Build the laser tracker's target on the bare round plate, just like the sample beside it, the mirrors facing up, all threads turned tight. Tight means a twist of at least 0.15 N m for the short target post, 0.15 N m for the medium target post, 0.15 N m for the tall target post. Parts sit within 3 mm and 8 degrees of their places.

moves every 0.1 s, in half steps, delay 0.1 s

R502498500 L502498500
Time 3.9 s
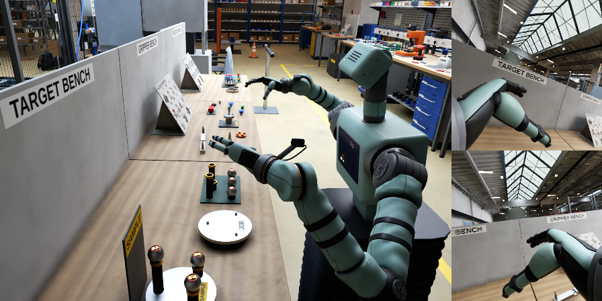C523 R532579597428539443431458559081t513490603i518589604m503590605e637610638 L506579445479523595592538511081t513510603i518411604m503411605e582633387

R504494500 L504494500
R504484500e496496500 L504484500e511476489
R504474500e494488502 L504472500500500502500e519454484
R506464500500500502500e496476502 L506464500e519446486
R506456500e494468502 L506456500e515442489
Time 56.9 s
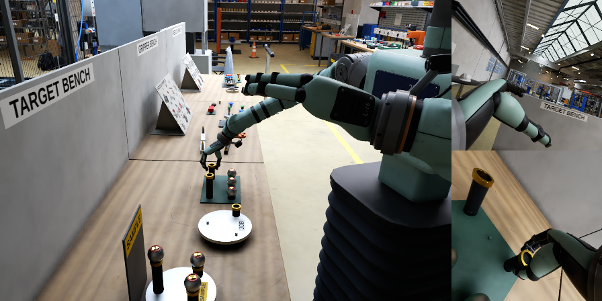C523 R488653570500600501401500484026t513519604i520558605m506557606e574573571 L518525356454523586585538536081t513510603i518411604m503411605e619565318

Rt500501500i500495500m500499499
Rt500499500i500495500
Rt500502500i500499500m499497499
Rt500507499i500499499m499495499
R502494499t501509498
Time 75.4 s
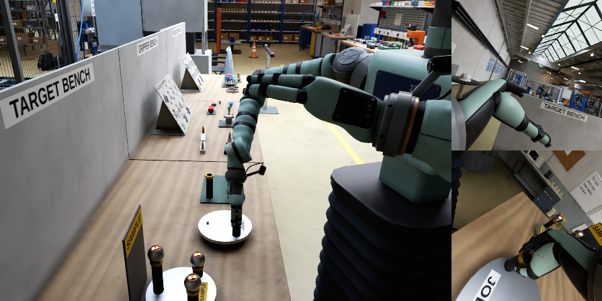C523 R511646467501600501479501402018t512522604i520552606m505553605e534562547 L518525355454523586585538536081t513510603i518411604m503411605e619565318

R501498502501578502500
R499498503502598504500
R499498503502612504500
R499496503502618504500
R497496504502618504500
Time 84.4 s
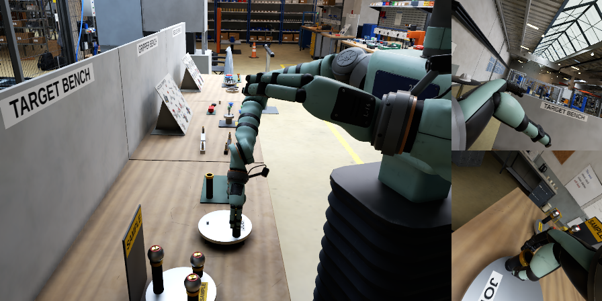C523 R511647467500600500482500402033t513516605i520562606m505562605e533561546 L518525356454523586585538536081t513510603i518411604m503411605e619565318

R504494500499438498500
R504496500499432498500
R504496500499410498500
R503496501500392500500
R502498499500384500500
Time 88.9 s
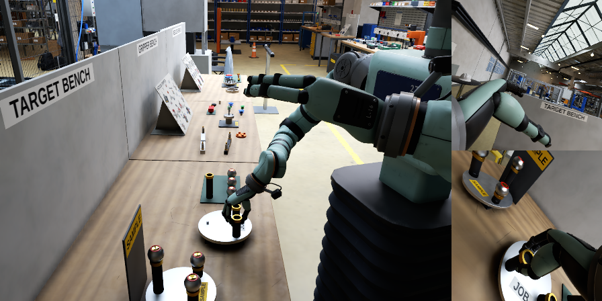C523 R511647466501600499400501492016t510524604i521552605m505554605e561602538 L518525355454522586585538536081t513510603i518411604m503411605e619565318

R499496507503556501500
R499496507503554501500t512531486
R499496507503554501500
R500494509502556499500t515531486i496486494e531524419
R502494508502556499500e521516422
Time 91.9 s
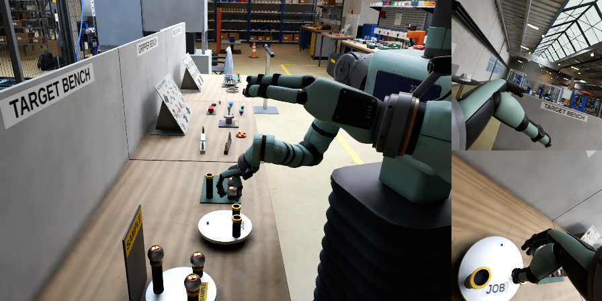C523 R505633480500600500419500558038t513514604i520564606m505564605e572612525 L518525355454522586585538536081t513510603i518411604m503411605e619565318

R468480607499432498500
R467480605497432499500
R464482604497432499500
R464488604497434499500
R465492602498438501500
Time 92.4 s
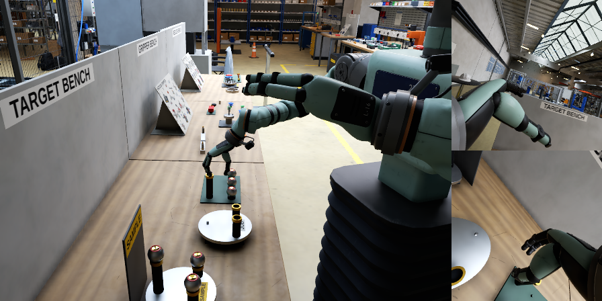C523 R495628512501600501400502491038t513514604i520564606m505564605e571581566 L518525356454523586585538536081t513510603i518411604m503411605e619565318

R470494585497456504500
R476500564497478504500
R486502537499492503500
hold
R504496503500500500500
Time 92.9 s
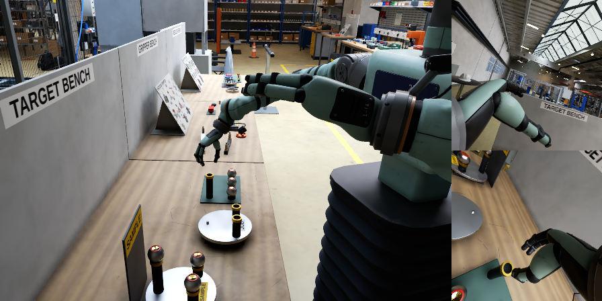C523 R487628531500600500410500457038t513514604i520564606m505564605e571565573 L518525356454523586585538536081t513510603i518411604m503411605e619565318

hold
hold
R503524501
R503550501502500499500
R503560501
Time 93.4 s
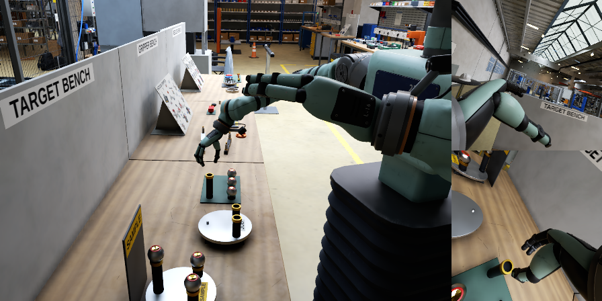C523 R487630532500600500410500457038t513514604i520564606m505564605e571566573 L518525356454523586585538536081t513510603i518411604m503411605e619565318

R503558501t500503500i500496500m501498500
R503544498t500505500i500494500m501495500
R503528498t500505500i500494500
R503514501t500504500i500494500m500495500
Rt500504500i500494500m500495500
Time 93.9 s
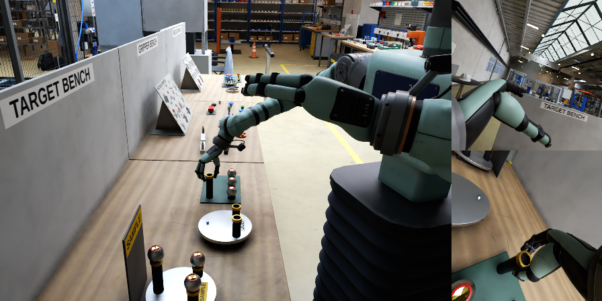C523 R487645532501600500410501457030t513518604i520560606m506561605e571575569 L518525356454523586585538536081t513510603i518411604m503411605e619565318

Ri500494500m500495500
Rt500504500i500494500m500495500
Rt500499500i499493500m500495500
Ri499499499m500495500
Rt500503500i499497499m499500500
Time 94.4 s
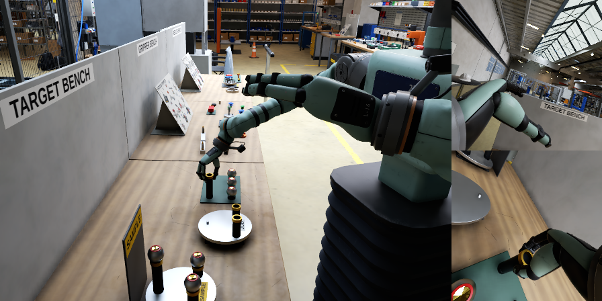C523 R487645532500600500410501457021t513520605i521553606m506555605e571576568 L518525356454523586585538536081t513510603i518411604m503411605e619565318

Rt501509498i499497498m499500499
R503494501t501514497i499495498m500499498
R504480500500498500500t501510498i499495499
R503464496500494500500i499494499m500496499
R501462486500480500500
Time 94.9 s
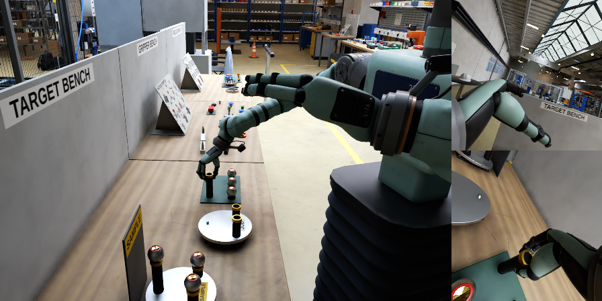C523 R487644532501600501410501456019t513522604i520553605m505554605e571575569 L518525356454523586585538536081t513510603i518411604m503411605e619565318

R503466476500462500500i499493498
R503472469500438500500t501510498i499493498e477496492
R503474464500418500500t501511497m500495498e468516479
R502476458497406499500
R502480453497400499500
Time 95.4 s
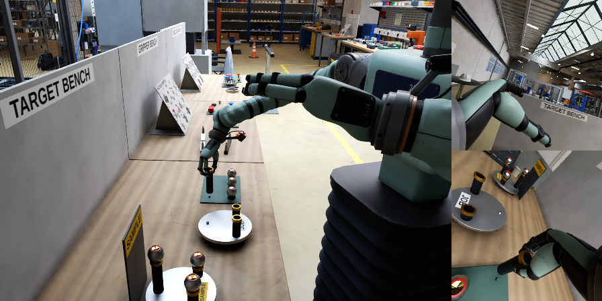C523 R488636526500600502439501421019t512521604i520552606m505553605e566572568 L518525356454523586585538536081t513510603i518411604m503411605e619565318

R502480451497396499500
R502480451500394500500
R503482452500396500500
R503484452502396499500
R502484451502396499500
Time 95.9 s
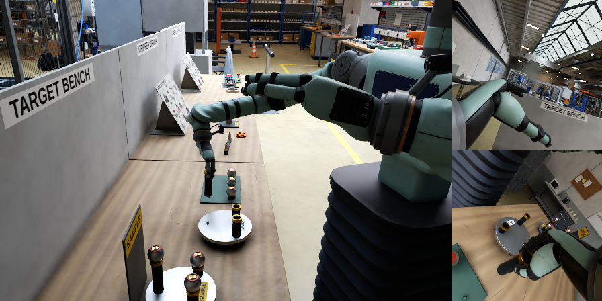C523 R488632513499600500531500405019t512521604i520552606m505553605e547575553 L518525356454523586585538536081t513510603i518411604m503411605e619565318

R502484451500396500500
R503486452500396500500
R503488452502396499500
R502490451503394501500
R502490451501396502500e462470436
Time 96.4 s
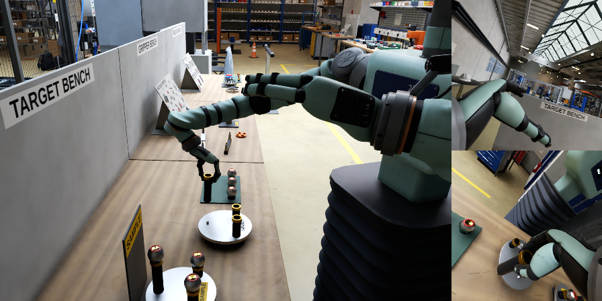C523 R488630500500600499597500474019t512521604i520552606m505553605e530572532 L518525356454523586585538536081t513510603i518411604m503411605e619565318

R502492451501396502500e463454445
R504494454503398501500e470462450
R505496459502410499500e480476456
R504500461500424500500e488486466
R503506469500446500500e493494472
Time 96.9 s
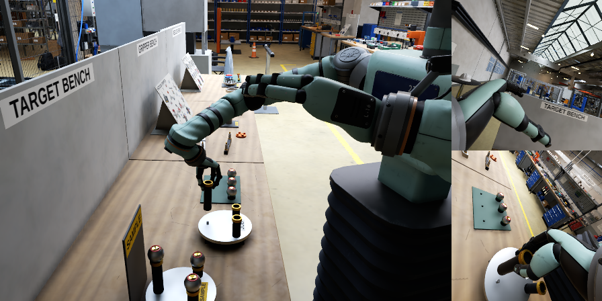C523 R489629487500600500576500565019t512521604i520552606m505553605e522564518 L518525356454523586585538536081t513510603i518411604m503411605e619565318

R504512477500468500500e498508476
R501506490498484501500e499508487
R502500499
hold
hold
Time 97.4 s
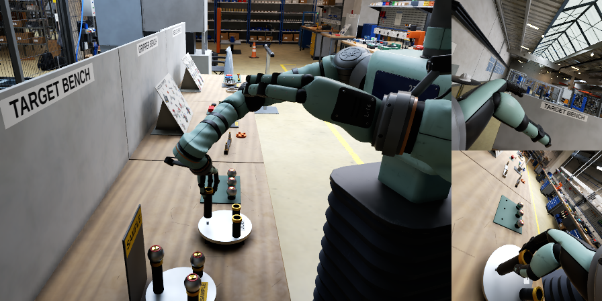C523 R489631481500600499554500584019t512521604i520552606m505553605e521564513 L518525356454523586585538536081t513510603i518411604m503411605e619565318

hold
hold
R501510502504500500500
R499524503508500498500
R499522503
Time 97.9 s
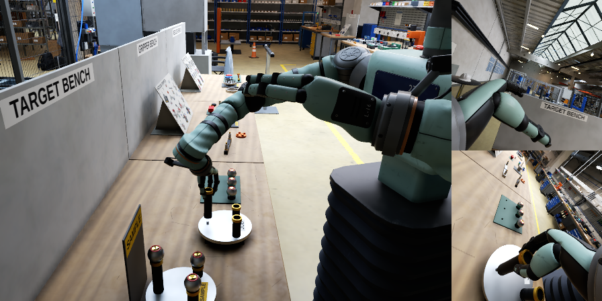C523 R489633481500600501554499584019t512521604i520552606m505553605e521565512 L518525356454523586585538536081t513510603i518411604m503411605e619565318

R501516502
R502512503
R504510503
hold
hold
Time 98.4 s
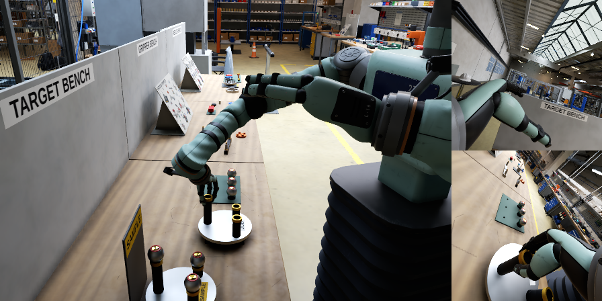C523 R488638482501600503554497584018t513522604i520552606m505553605e522569509 L518525356454523586585538536081t513510603i518411604m503411605e619565318

R501500502
hold
Rt500510498i499493498
R503500501500504500500t500512497i499492497m500494498
R503500501500526500500t500515496i498490497m500493497
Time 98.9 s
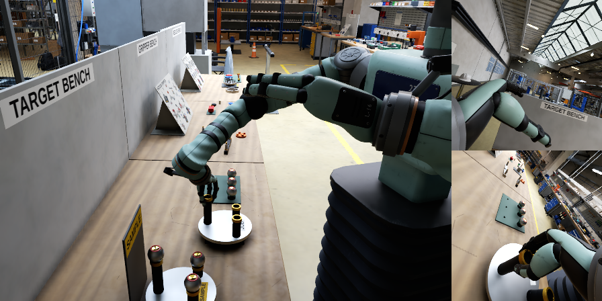C523 R488638482501600503554497584018t512522604i520552606m505553605e522569509 L518525356454523586585538536081t513510603i518411604m503411605e619565318

R503498501500552500500
R503498501500582500500t502516496i498491497m499493497
R503500501500606500500
R504498500500614500500
R504498500500616500500
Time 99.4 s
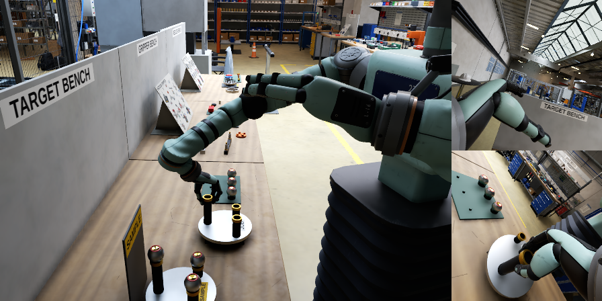C523 R488638482502600502592497539018t511522604i520551606m505553605e522568506 L518525356454523586585538536081t513510603i518411604m503411605e619565318

R503500501498618501500
R503500501498618501500
R503498501499616498500e528498601
R501498502497616499500
R500498500498616501500
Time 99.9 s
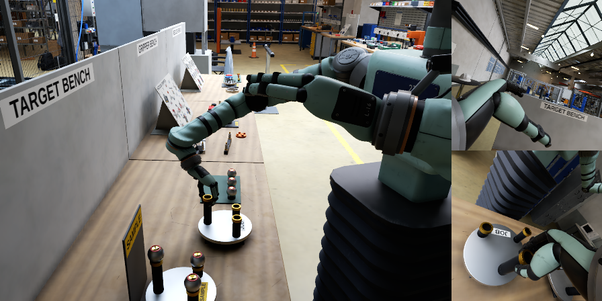C523 R489638481503600499567498426018t511522604i521551606m505553605e526568527 L518525356454523586585538536081t513510603i518411604m503411605e619565318

R501498502498618501500
R499500503498616501500
R499500503499610503500e524450555
R499498503499590503500
R501498502496568502500
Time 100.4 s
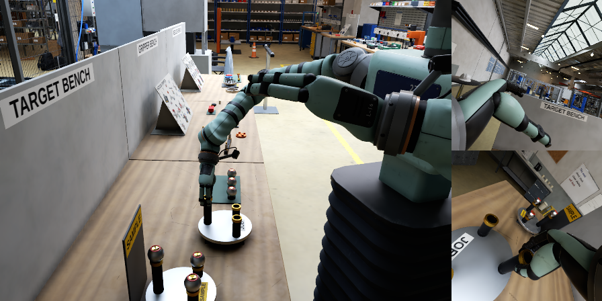C523 R488638481500600499475499403018t512522604i521552606m505553605e537561550 L519525356454523586585538536081t513510603i518411604m503411605e619565318

R503500501497558499500e518512515
R504500500497556499500e541562521
R503500501500576500500t504515496i498490497e557602512
R501500502501602502500
R500498504502618503500
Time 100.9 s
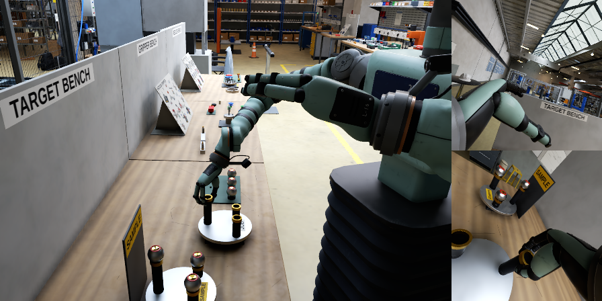C523 R488639481500600498416499446017t511522604i521551606m505553605e544568554 L518525356454523586585538536081t513510603i518411604m503411605e619565318

R499498503502620504500
R501498502502620504500
R501498502503618501500
R501498502503618501500
R498496501503616501500t503514496i498492497m500495498e534582330
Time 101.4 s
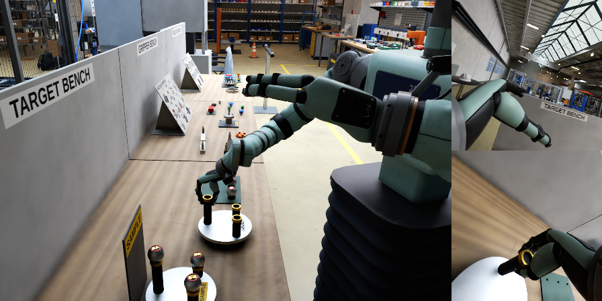C523 R488638481497600499416498554018t512521604i521550606m505552605e550596535 L518525356454523586585538536081t513510603i518411604m503411605e619565318

R501496502504596500500t502506499i499497499m500498499e539558330
R505498502503570498500t501501500i501502500m500501500e529526363
R505500502503520498500t501500500i500503500m500502500e516510443
R503498501503468501500t501499500i500503500m500502500
R501496502501428502500t501498500i500503500m500502500
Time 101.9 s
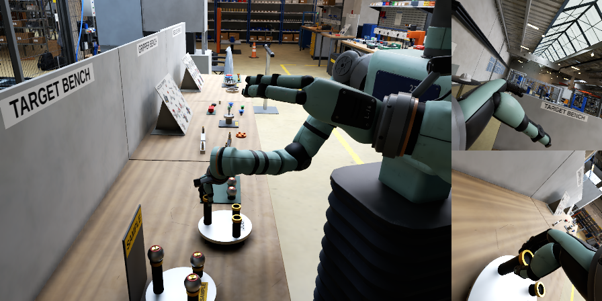C523 R488638481498600502458498591021t511520605i521552606m505554605e558609501 L518526355454522586585537536081t513510603i518411604m503411605e619565318

R502498503500398500500t501496500i500505500m500504500e478462654
R504500503499384498500t501495500i500509500m500506500
R506500503500382496500i499508500
R504498500500380496500t500498500i499505500
R504498498498380496500t500502500
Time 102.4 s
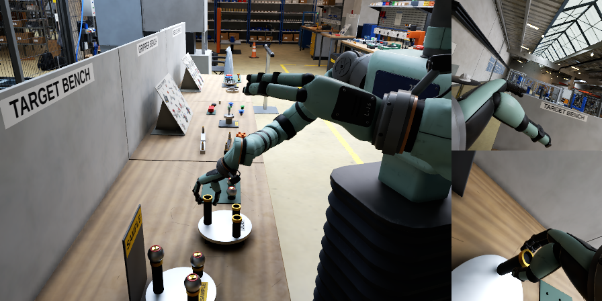C523 R488639481497600501403497526032t513515605i521560606m505560605e554597537 L518525356454523586585538536081t513510603i518411604m503411605e619565318

R504496500498384496500
R505494502498386496500
R504494503496394497500
R497494504496406497500
R496494505497412499500
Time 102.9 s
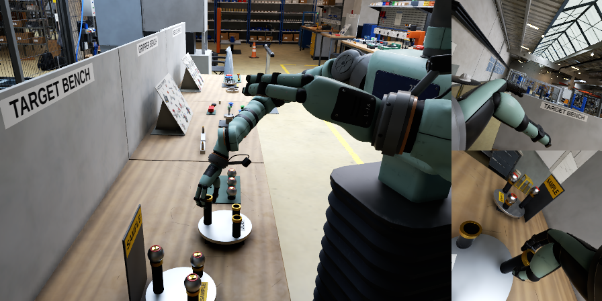C523 R489639481500600500439500421032t513517605i520562606m505561605e546572554 L518525356454523586585538536081t513510603i518411604m503411605e619565318

R498492501497402499500
R501492497497388499500
R503492496496382497500
R503492496499380498500
R503494496500380500500
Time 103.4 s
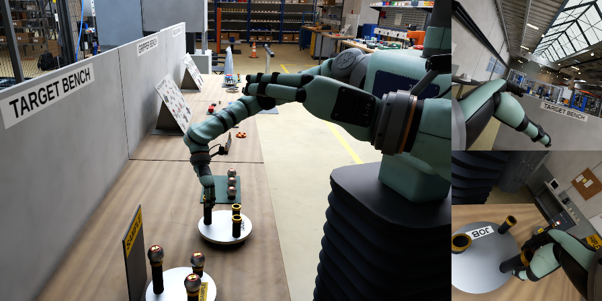C523 R489639482501600499534499406032t513517605i520562606m505561605e536571543 L518525356454523586585538536081t513510603i518411604m503411605e619565318

R503494496500380500500
R503494498500380500500
R503494498500382500500
R502494499503382501500
R503494501503380501500e486486437
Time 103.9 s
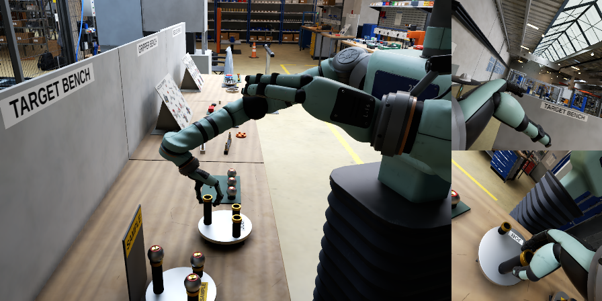C523 R489639482501600499599499490032t513517605i520562606m505561605e525572517 L518525356454523586585538536081t513510603i518411604m503411605e619565318

R503494501500380500500
R500494500500386500500t500503500i500496500m501498501
R500494500500406500500t500506500i500494500m501496501
R503496501500432500500i500494500m500496500
R501498502500464500500t500505500i500494500m500494500
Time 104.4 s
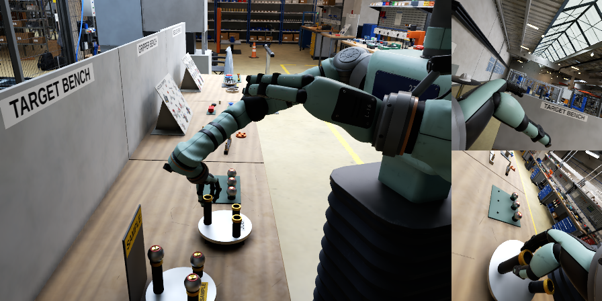C523 R489638481500600500562500578026t513520605i520558606m506559606e523571510 L518525356454523586585538536081t513510603i518411604m503411605e619565318

Rt500500499i500494500m500494500
R503498501500498500500t500499500i500494500m500495500
Rt500501500i500497500m500499500
R503496501500504500500t500509498i499497498m500497498
R503496501500526500500t501516496i499495497m500495497
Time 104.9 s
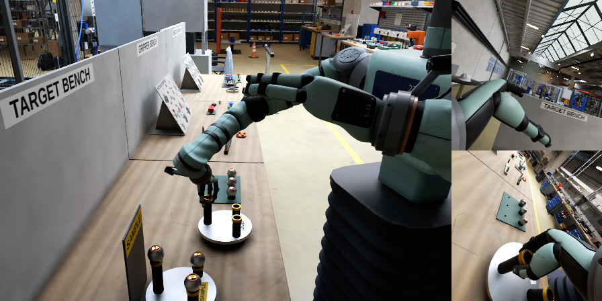C523 R489639482500600500554500584021t513519605i520553606m506554606e524572511 L518525356454523586585538536081t513510603i518411604m503411605e619565318

R503498501500552500500t501519495i499492497m499493497
R503498501500582500500t502518495
R504496503500606500500
R504496503500614500500m500493497
R504498503498614501500
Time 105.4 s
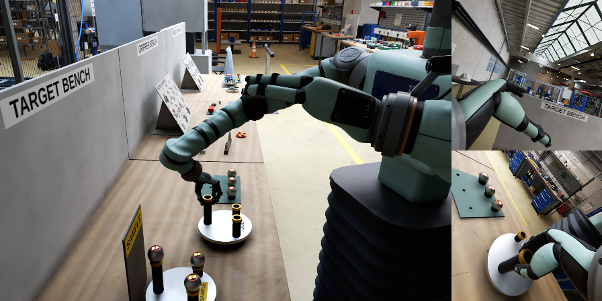C523 R489639481500600500596500528018t512522604i521552605m505553605e523570509 L518525355454523586585538536081t513510603i518411604m503411605e619565318

R503498501498616501500
R503498501500616500500
R503498501500616500500e533502596
R503498501498618501500
R503498501498618501500
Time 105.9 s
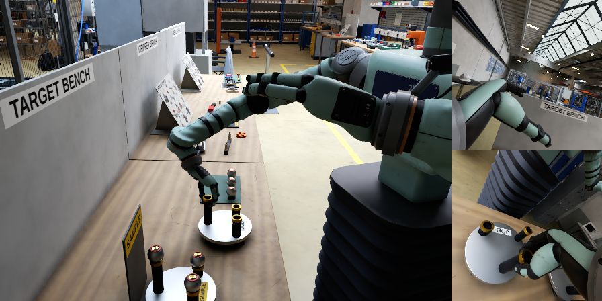C523 R489639481500600501575500434018t512522604i521552605m505553605e527571528 L518525356454523586585538536081t513510603i518411604m503411605e619565318

R501498502498616501500t504516495i498492497
R501498502499614503500e543474577
R501498502499610503500
R501498502499598503500
R504498500498584501500e522502524
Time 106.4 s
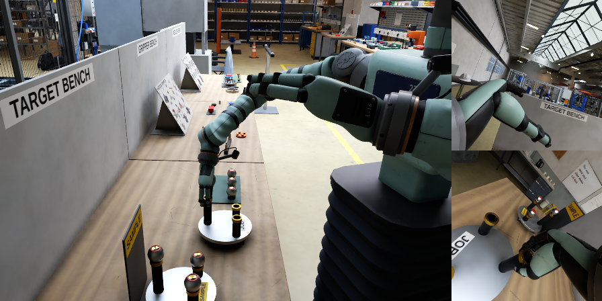C523 R488639481501600502474502403018t513523604i521553605m505553605e538565550 L518525356454523586585538536081t513510603i518411604m503411605e619565318

R506498499498580501500e544556517
R504498500499592503500
R501498502499606503500
R501496502502614504500
R501496502502618504500
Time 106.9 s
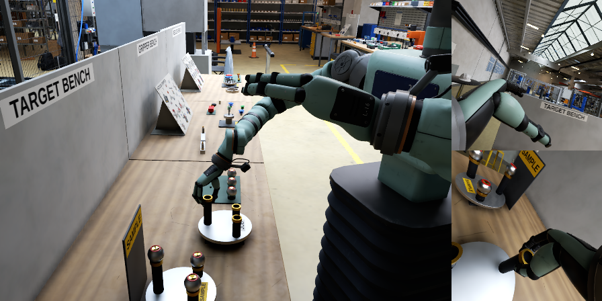C523 R488639481502600499405502469018t513523604i521553605m505553605e547577552 L518525356454523586585538536081t513510603i518411604m503411605e619565318

R500496500502618504500
R501496502503618501500
R501496502503618501500
R499494503504614503500t502514497i498493498m500495499e532576334
R501494502505594502500t501506499i499498500m500498500e536552338
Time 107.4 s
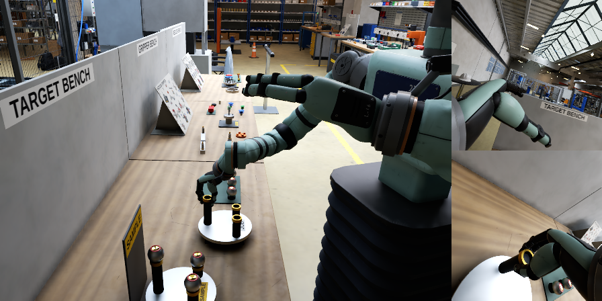C523 R488639481501600498424502565018t513522604i521552605m505553604e552601526 L518525356454523586585538536081t513510603i518411604m503411605e619565318

R504496503504566500500t501501500i500502500m500501500e525524372
R504498503504516500500t501500500i501502500m500502500
R503496501503464501500t501499499i501503499m500502499
R499496503501422502500t501498500i500502500m500502500
R500496504500396500500t501495499i500506500m500505499
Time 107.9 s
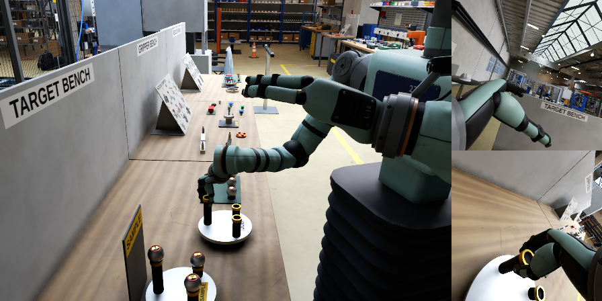C523 R488639481499600500446500584022t513520604i521554605m505556605e558609507 L518525355454522586585537536081t513510603i518411604m503411605e619565318

R505498504501384497500t500495500i499506500m500505500
R505498502499382498500t500496500i499505500
R504496500499382498500t500499500i499503500
R502496499499380498500t500501500m500501500
R502496499496380497500
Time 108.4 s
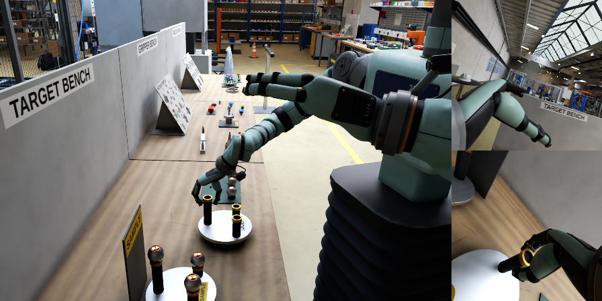C523 R488639481500600502401500490033t513515604i520561605m505561605e552592543 L518525356454523586585538536081t513510603i518411604m503411605e619565318

R504494500496382497500
R502492504496390497500
R498492505497402499500
R497492504497402499500
R500492500497392499500
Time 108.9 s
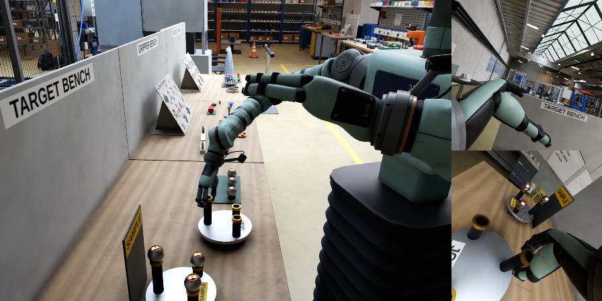C523 R489639482501600503457503410032t513517604i520561605m505561605e543570553 L518525356454523586585538536081t513510603i518411604m503411605e619565318

R503492496496384500500
R503494496496380500500
R503494496497380499500
R503494496499380498500
R502494499502380499500
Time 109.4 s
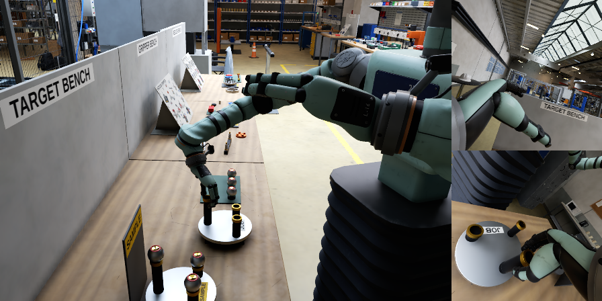C523 R489639482500600500562500421032t513517604i520561605m505561605e533573537 L518525356454523586585538536081t513510603i518411604m503411605e619565318

R502494499503382501500
R504494500500380500500
R504494500500380500500
R503494501501380502500e487488448
R501494502503380501500
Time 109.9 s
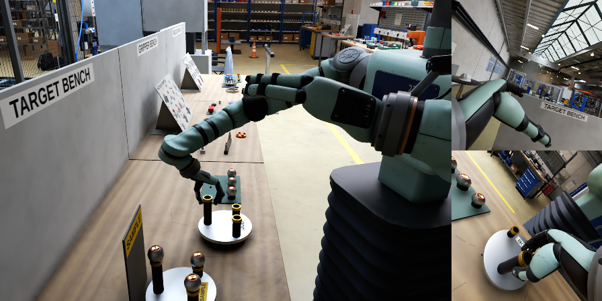C523 R489639482500600499599500510032t513517604i520561605m505561605e524572512 L518525356454523586585538536081t513510603i518411604m503411605e619565318

R501494502503392501500t500504500i500496500m500496500
R500496500500416500500
R501498502500446500500t500504500
R501498502500476500500t500499500i500496500m500496500
Ri500496500m500496500
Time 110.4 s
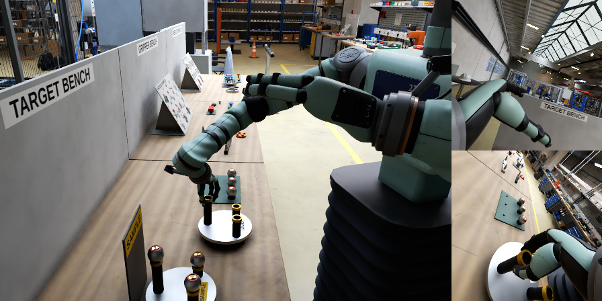C523 R489638482500600500555500584026t513519604i520558605m505557605e524572511 L518525356454523586585538536081t513510603i518411604m503411605e619565318

Rm500496500
Ri500496500m500496500
Ri500496500m500496500
Ri500498500m500501500
Rt500504500m500499500
Rt500510499i499497499m500497499
Rt500511498m500495498
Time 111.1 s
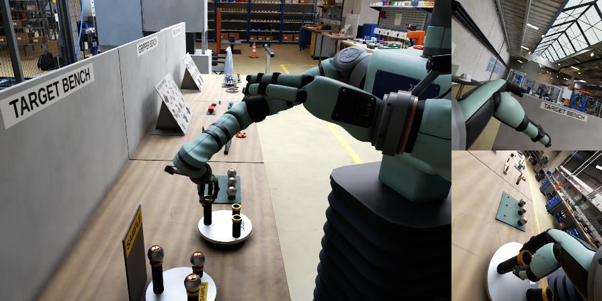C523 R489638482500600500555500584022t513519604i520553605m505554605e524572511 L518525356454523586585538536081t513510603i518411604m503411605e619565318

Rt500508498m500496498
R503496501500506500500t501508498i499495498m500495498
R504496503500528500500
R503498501500558500500t501510498i499493498m500493498
R503496501500588500500i499494499
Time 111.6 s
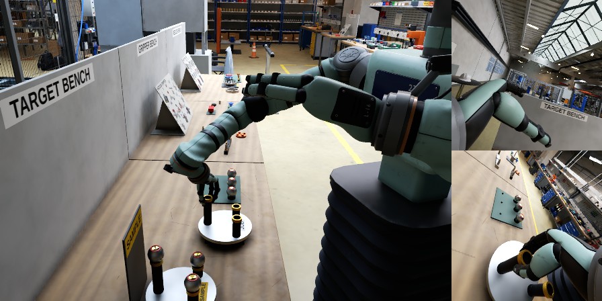C523 R489638482500600500567500574019t513521604i520553605m506553605e524572510 L518525356454523586585538536081t513510603i518411604m503411605e619565318

R504496500500608500500t501512498
R502498499500614500500t502514497i499493498m499493497
R503498501500616500500t502516496m499492497
R503498501498616501500i499492497
R501498502498616501500e523500590
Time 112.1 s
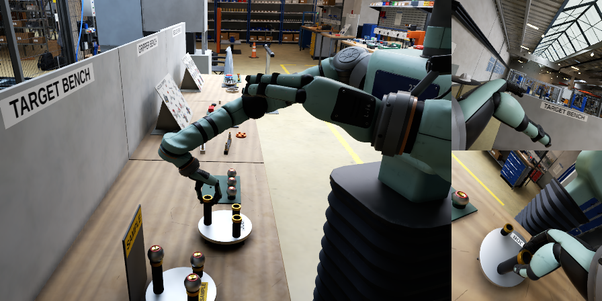C523 R489638481500600501598500478018t513521604i520552605m505552605e524570514 L518525356454523586585538536081t513510603i518411604m503411605e619565318

R501498502500616500500
R501498502500614500500
R501498502499614503500
R502498504499616503500
R502498504499614503500e538472573
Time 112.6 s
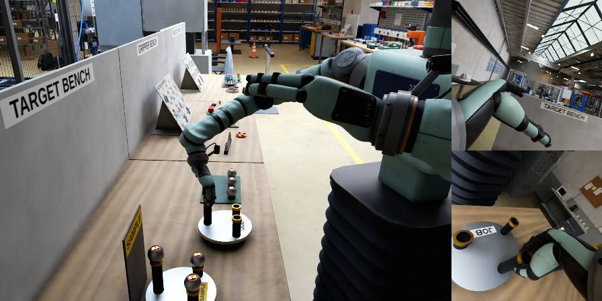C523 R488639481501600502523501403018t513522604i520552605m505552605e533570540 L518525356454523586585538536081t513510603i518411604m503411605e619565318

R500498504499608503500
R502498504499596503500
R505498502498582501500e526512522
R506498499498582501500e546566513
R505498502501594502500
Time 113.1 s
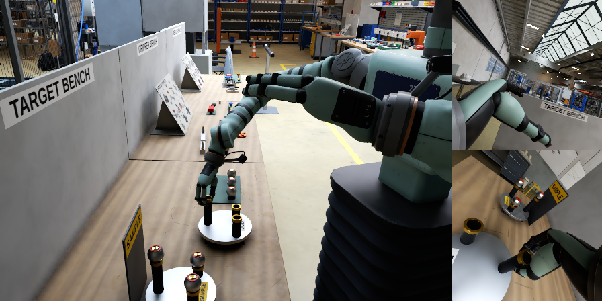C523 R488639481502600500435502424018t512522604i520553605m505552605e541565553 L518525356454523586585537536081t513510603i518411604m503411605e619565318

R504498503502606503500
R503498501502616504500
R503498501502618504500
R501496502504618503500
R501496502504616500500
